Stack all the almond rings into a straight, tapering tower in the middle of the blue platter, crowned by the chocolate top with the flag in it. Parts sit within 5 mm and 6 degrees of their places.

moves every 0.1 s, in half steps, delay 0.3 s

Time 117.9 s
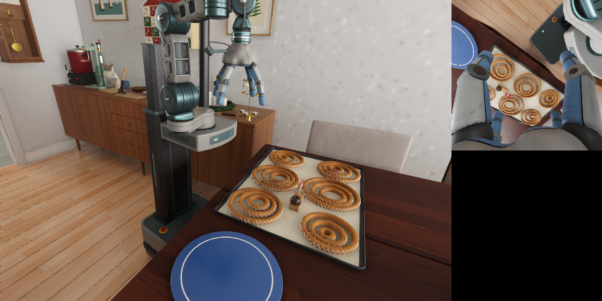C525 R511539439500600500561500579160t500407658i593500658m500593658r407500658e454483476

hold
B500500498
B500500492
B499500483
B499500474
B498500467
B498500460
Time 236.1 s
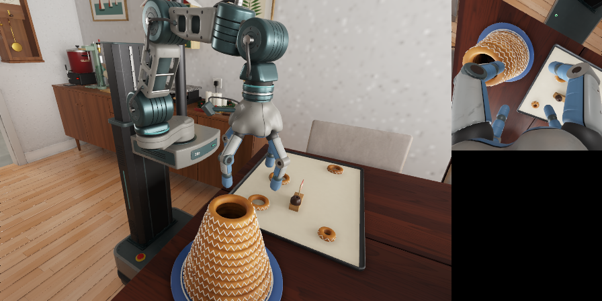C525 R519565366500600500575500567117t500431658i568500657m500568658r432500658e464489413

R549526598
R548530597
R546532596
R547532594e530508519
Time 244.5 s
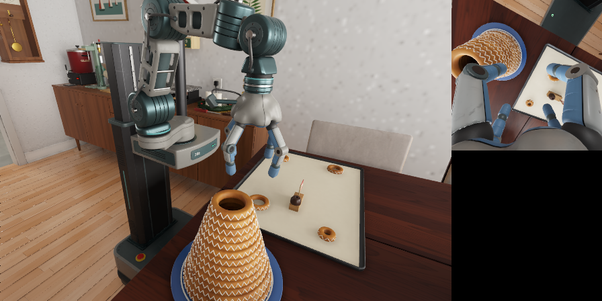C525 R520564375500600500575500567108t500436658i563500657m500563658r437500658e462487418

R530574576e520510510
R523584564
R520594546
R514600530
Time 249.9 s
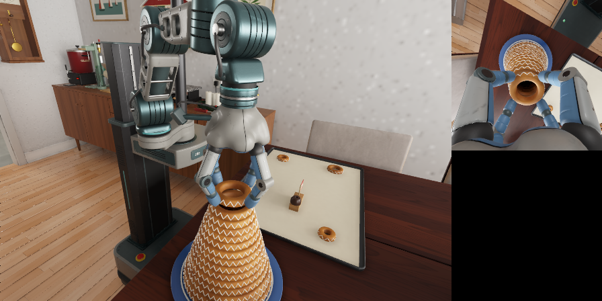C525 R505564339500600501574499567068t500457657i544500658m500544657r457500657e465496398

hold
hold
R501498503t500503499i496500499m500495499r504500499
R500496500t500501500i499500500m500498500r501500500
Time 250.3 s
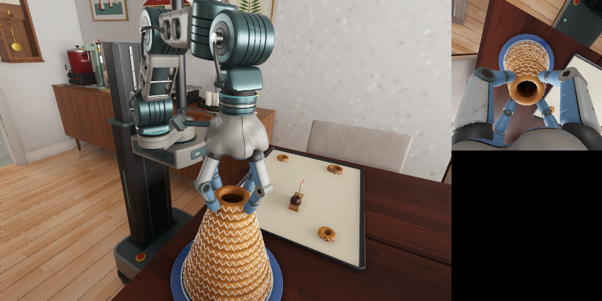C525 R505565339500600500574500567068t500457657i544500657m500544657r457500657e465496398

R500486500t500499500i501500500m500501500r499500500
R502476501t500497500i503500500m500503500r497500500
R506464509t500495500i505500500m500505500r495500500
R515458517t500485500i515500500m500515500r485500500
R532466535i513500500m500513500r487500500
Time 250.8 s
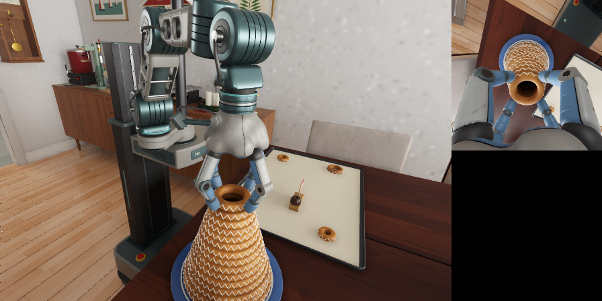C525 R506563339500600500574500567070t500456658i545500658m500545658r455500658e465495398

R551482554
R567498571
R573510579e520494532
R574518580500500500500
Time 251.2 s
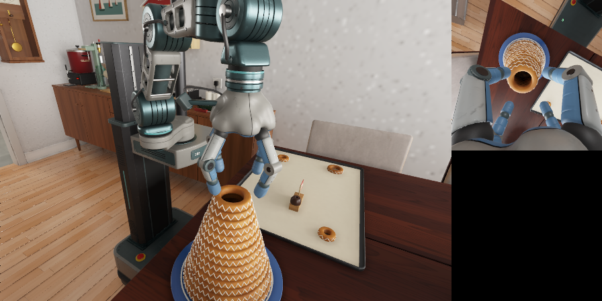C525 R511556344500600500574500567096t500442658i557500658m500557658r443500658e467493402

R574522580
R576526582
R574528580
R573530579
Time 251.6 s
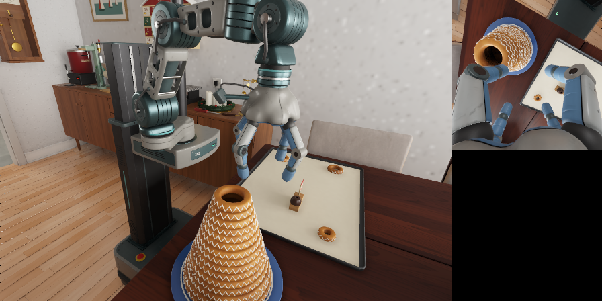C525 R526558361500600500575500567100t500441657i559500658m500559658r441500658e472492409

R573530579
R574532580
R573532579e548512518
R574532578e550518518
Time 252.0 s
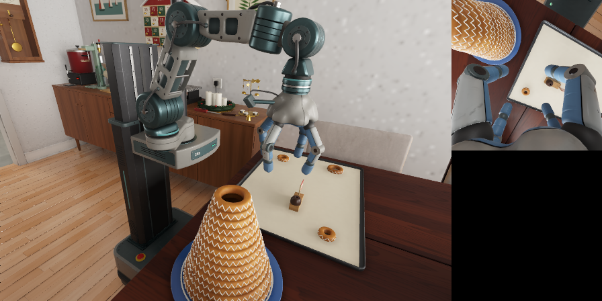C525 R542564378500600500575500567100t500441657i559500658m500559658r441500658e481492414

R572534577e554518520
R574534578e557518522
R573534579
R573534579
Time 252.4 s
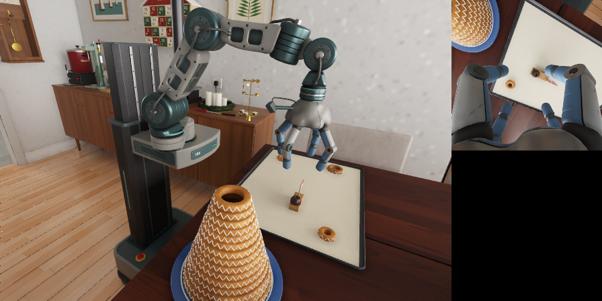C525 R558571395500600500575500567100t500441657i559500658m500559658r441500658e492495418

R572536577
R572536577
R572538577
R572538577
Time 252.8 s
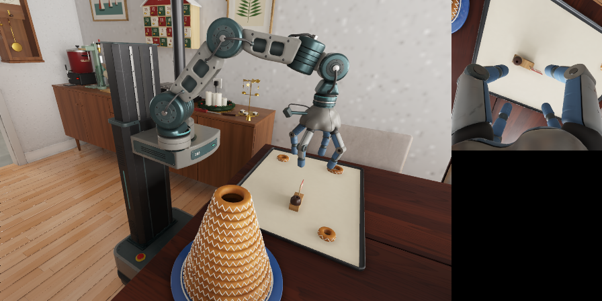C525 R574579412500600500575500567100t500441657i559500658m500559658r441500658e506499424

R572538577e566542537
R571538578
R571540578
R572540577
